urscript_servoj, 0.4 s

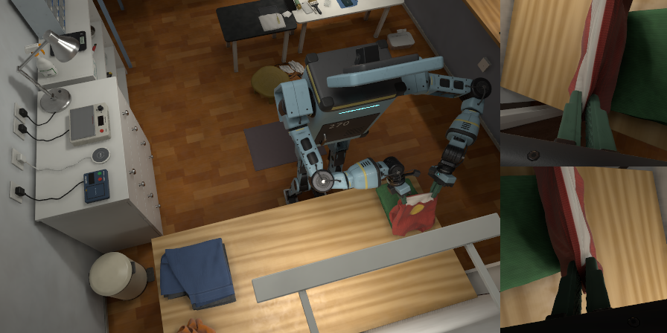R joints 68 -5 -83 89 27 -78 -5, 431 180 964, 53 32 -79, 83 0 56, 7. L joints 65 79 -79 120 60 -39 -45, 434 328 959, 53 -31 -79, -83 0 -56, 7. Torso joints 516. Base. Camera 781 -614 2414, -42 10 -90, 24 97 -1
servoj([1.1913, -0.0907, -1.4437, 1.5493, 0.4768, -1.3684, -0.0844]) # right
rq_move(239) # right
servoj([1.1408, 1.3713, -1.3848, 2.0987, 1.0511, -0.6726, -0.7811]) # left
rq_move(239) # left
set_torso([0.516])
set_base([0.000, 0.000, 0.0000])

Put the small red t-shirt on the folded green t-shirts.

servoj([1.1226, -0.0877, -1.5376, 1.6136, 0.3260, -1.3893, 0.0062]) # right
rq_move(243) # right
servoj([1.0063, 1.4289, -1.4163, 2.1725, 0.7449, -0.5424, -0.5759]) # left
rq_move(243) # left
